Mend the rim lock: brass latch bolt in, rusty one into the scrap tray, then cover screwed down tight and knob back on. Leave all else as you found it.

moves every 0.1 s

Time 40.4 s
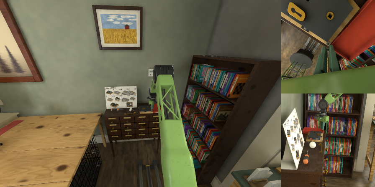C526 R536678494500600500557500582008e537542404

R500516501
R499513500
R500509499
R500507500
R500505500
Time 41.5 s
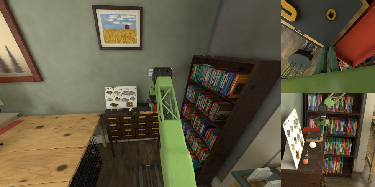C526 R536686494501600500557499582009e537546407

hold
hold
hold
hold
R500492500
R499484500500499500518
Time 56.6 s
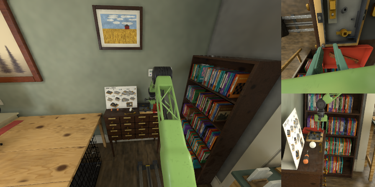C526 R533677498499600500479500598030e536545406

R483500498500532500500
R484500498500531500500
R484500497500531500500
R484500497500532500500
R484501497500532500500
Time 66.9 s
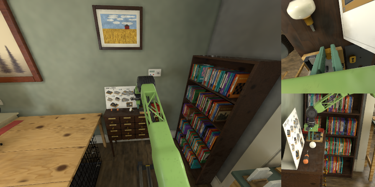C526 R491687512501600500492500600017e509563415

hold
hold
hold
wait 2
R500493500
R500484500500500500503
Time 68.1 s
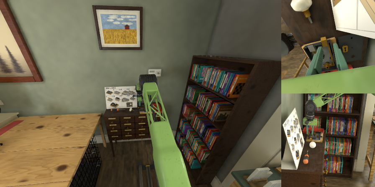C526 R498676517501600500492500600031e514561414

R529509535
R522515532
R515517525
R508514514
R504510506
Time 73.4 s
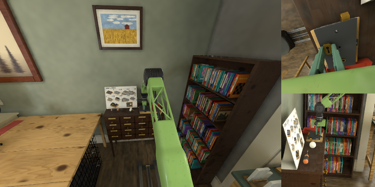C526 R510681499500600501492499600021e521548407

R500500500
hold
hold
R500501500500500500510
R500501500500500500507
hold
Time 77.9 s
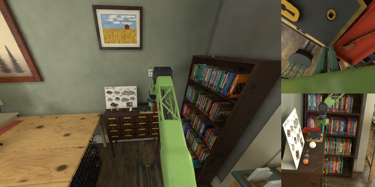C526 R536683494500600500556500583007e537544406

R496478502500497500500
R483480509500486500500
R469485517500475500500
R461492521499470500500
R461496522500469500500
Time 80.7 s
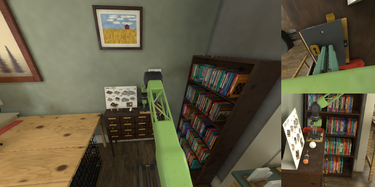C526 R511681507500600500493500600007e522554412

R500501500500500500500
hold
R500500500
hold
hold
R503500500
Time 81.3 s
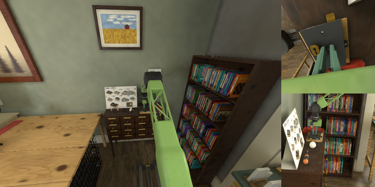C526 R511682507500600500493500600012e522555412

R506501501
R506501503
R502501505
R492500504
R483500501
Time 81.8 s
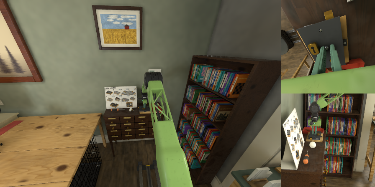C526 R511682508500600499493501600014e522556413

R484500496
R495500492
R511500494
R520500499
R517500503
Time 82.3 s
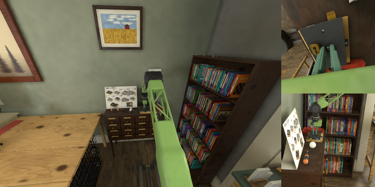C526 R513682507500600500493500600013e522554411

R505500507
R489500506
R481500501
R484500496
R495500492
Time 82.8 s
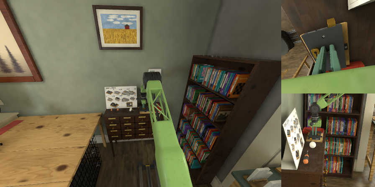C526 R509682507500600499493501600012e520555412

R510500494
R519500499
R517500503
R505500507
R489500506
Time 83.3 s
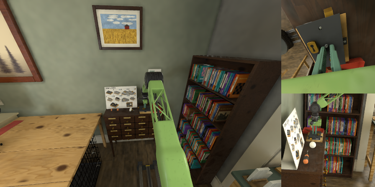C526 R513682508500600499493501600014e523555412

R481500501
R484500496
R495500492
R511500494
R520500499
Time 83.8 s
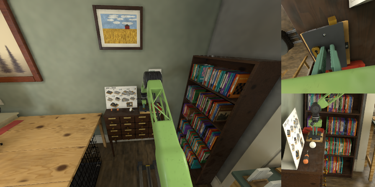C526 R511682507500600500493500600014e521554411

R517500503
R504500507
R489500506
R481500501
R484500496
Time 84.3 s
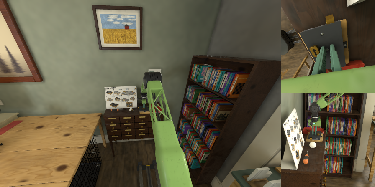C526 R509682508500600499493501600013e521555412

R495500492
R511500494
R520500499
R517500503
R505500507
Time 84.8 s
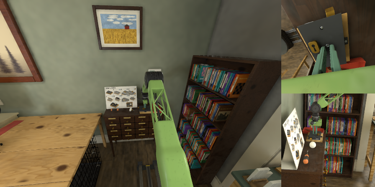C526 R514682508500600500493500600012e523554412

R489500506
R481500501
R484501496
R494501492
R511500494
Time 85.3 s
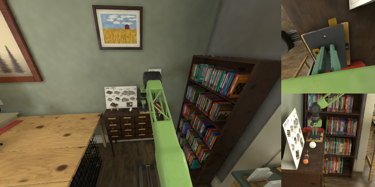C526 R509682506500600500493500600014e520554411

R519500499
R517500503
R506500507
R491500506
R481500502
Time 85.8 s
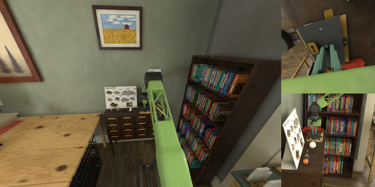C526 R512682508500600499493501600014e522555412

R483501499
R491501497
R501500498
R505499499
R504500500
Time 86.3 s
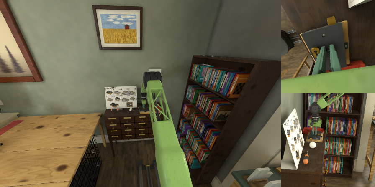C526 R510682507500600500493500600012e521555412

hold
hold
R500492500
R497484500500500499500
R484481500501500496500
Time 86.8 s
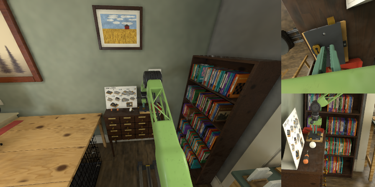C526 R509677507501600500493500600012e520553411

R468485500501500492500
R456491500502499487500
R454496500503499484534
R452499500503499483500
R453500500502499483500
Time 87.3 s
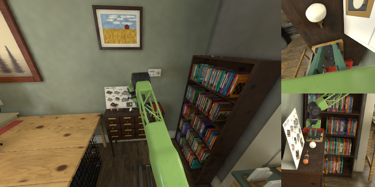C526 R486674507526596504491498600034e500555408

R452500501503499482500
R452501500503499482500
R451501500503499483500
R452501500503500483500
R452501500503500482500
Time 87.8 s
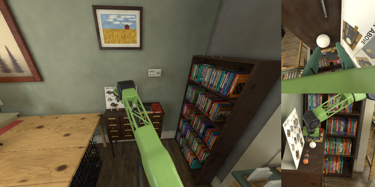C526 R460674507555583509489496599046e473570407

R452501500503499482500
R452501500503499482500
R452502500503499483500
R454504500502499484500
R458504501502499484500
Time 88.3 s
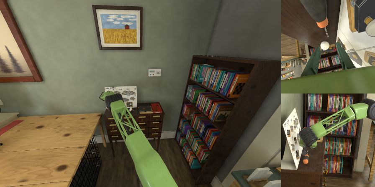C526 R435674507577563514486495599046e448598406

R464506501502499486500
R469509500502499490500
R477509500501500493500
R487510500500500496500
R496509500
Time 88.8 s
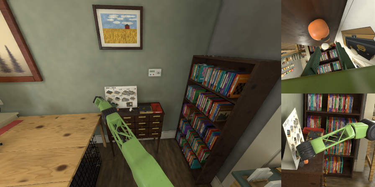C526 R422679507584551515485495599046e436629405

R501501500
hold
hold
R500499500
hold
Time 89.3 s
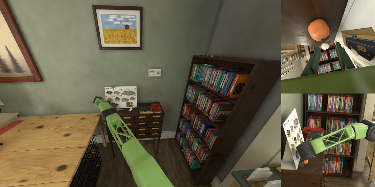C526 R422679507584551515485495599046e436631405

hold
R500506500497499499500
R499513499495498499500
R499519500
R500515500499500500500
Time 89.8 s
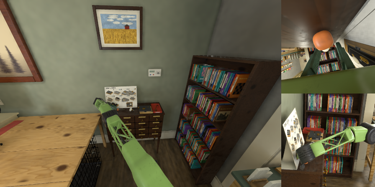C526 R421684507585551515483499599046e435636406

R500514500
R500509500
R500503500
hold
hold
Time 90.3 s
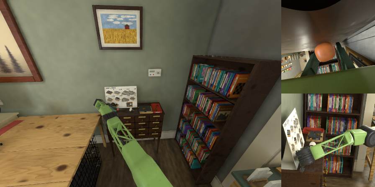C526 R421688507585551514484500599046e435642406

R500499499500500500460
R500500500500500500460
R500499500500500500460
R500500500500500500466
hold
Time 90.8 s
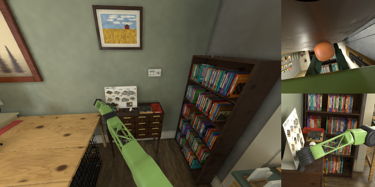C526 R421688507585551514484500599033e435641406

hold
hold
hold
R500491500
R501483500499499501500
R505477500498498503500
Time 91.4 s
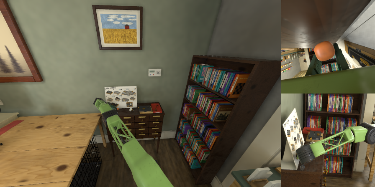C526 R422683507584552515483500598032e436636405

R509477501497498506500
R511477501497498507500
R513478501496497508500
R518479501494496511500
R523479500493495513500
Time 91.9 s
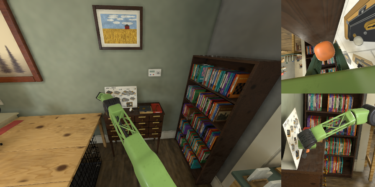C526 R429672508574565515476505597032e443606405

R527479500493495515500
R531479500492494517500
R537478501491493518500
R541477501490493519500
R542479500489493520500
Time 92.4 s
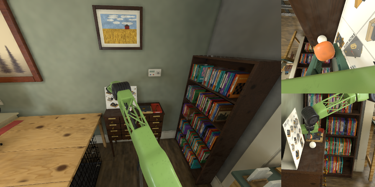C526 R448661508549587510462511592032e465572404

R544479500489492521500
R544479500490492521500
R545480500490492521500
R545481499489492521500
R546482499489492520500
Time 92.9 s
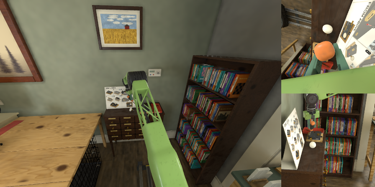C526 R472650507512599497445509583032e493552404

R546482499489492520500
R546483499489492521500
R547484499489492521500
R548486499489492520500
R548488499489492519500
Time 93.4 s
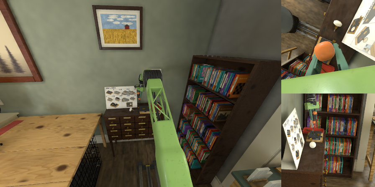C526 R497641507478595477431501572032e520551409

R543494499491494516500
R534502500494496511500
R520507500497497506500
R509508500
R503505500499500500500
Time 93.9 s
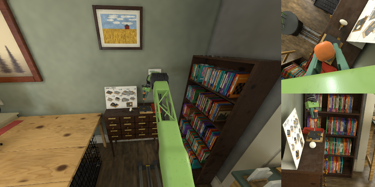C526 R509643506466589469427496568032e534557414

R501502500
hold
R500500500
hold
hold
R502502501
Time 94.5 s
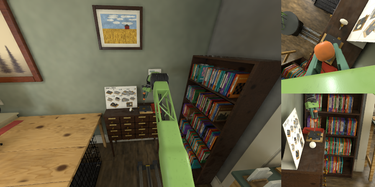C526 R510643506466589469427497569032e534558414

R503505502
R502506502
R499505500
R498504498
R498504498
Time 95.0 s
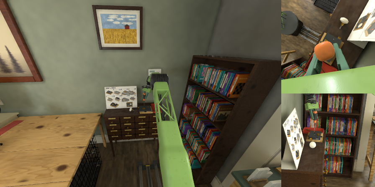C526 R510646507466589469427497569032e534559415

R499504499
R500504500500501500500
R500504501500510500500
R500504502500520500500
R500504502500525500500
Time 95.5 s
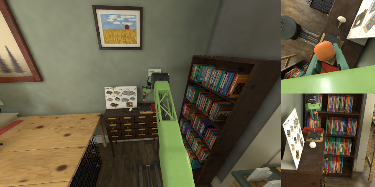C526 R510647507462589474438496578032e536556414

R499504502500526499500
R499504502500526499500
R499504502500526499500
R500504502500527500500
R500504502500526500500
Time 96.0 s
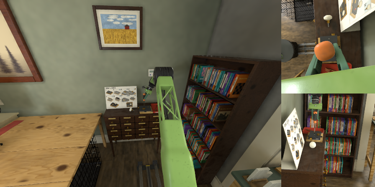C526 R510646508454589495482496598032e538544406

R500504502499526499500
R500504502499526499500
R501504501500526499500
R501504501499526500500
R501503501499526500500
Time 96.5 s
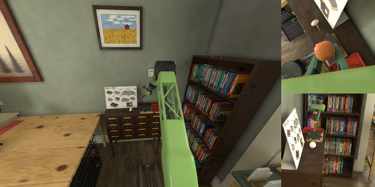C526 R510647509457589516529497596032e537534398

R501503501500526500500
R501503501499526499500
R501503502499524500500
R500503501499516500500
hold
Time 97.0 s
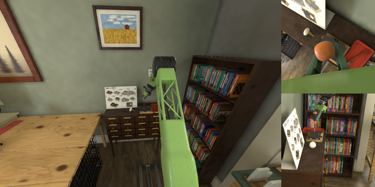C526 R510647509467589532565496576032e534528392

hold
hold
R500503501500509500500
R501503501500518500500
R500503501500522500500
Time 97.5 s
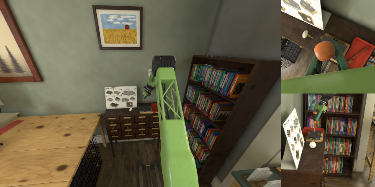C526 R511647509472589536574496567032e533526390

R501503501499522500500
R501503501499522500500
R501503501500522501500
R501503501500521501500
R501503501500520501500
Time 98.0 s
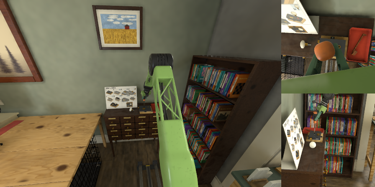C526 R511647509487589544594496535032e527524388

R501503501500515501500
hold
hold
hold
R499503501500495500500
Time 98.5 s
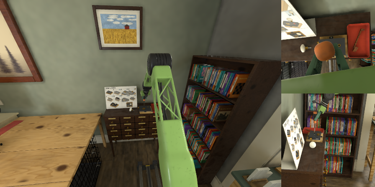C526 R511647509492589545597497524032e526524387

R499502501500488500500
R499497501500489500500
R499490500
R496479500500498499500
R490473500499498498500
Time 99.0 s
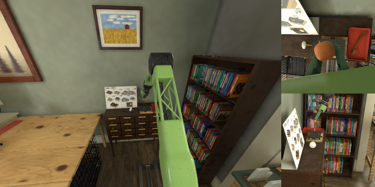C526 R510642509487589543593497536032e527522386

R474481498495494492500
R458493497492489485500
R449504497489486481500
R449511497488485480500
R450515497488485480500
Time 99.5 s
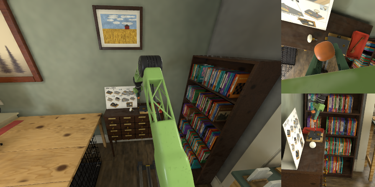C526 R490639508503596528581481555032e510528389

R450517497488485479500
R451518497488484479500
R451519497488484479500
R453520498488485480500
R453521498488485480500
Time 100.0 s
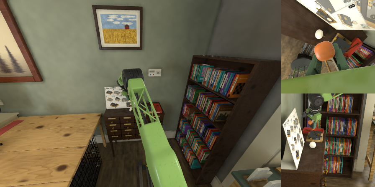C526 R464649506534593512552471580032e484549399

R454522499488484479500
R454522499488484479500
R456524499489485480500
R459524500489486481500
R463524500489486482500
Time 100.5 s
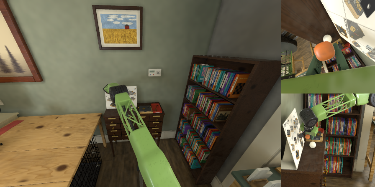C526 R440660506563577507517478596032e457582405

R467525501490487483500
R470525501491488483500
R474527501492489484500
R478529502492489485500
R483529502493490487500
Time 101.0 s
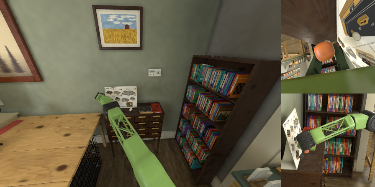C526 R425673506581558511491493599032e439619406

R488532501495493491500
R494529501497496494500
R498520501
R499514500
R500506500
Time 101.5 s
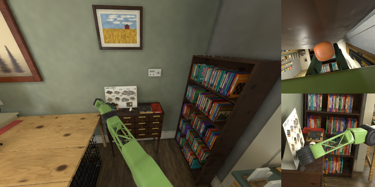C526 R421686506585550514484500599032e435639405

R500506501
hold
hold
hold
hold
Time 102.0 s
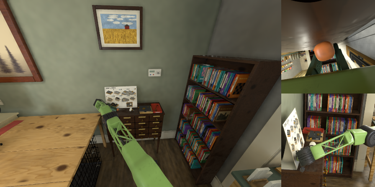C526 R421687507585551514484500599032e435641405

R500500500500500500514
hold
hold
hold
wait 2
R500491500
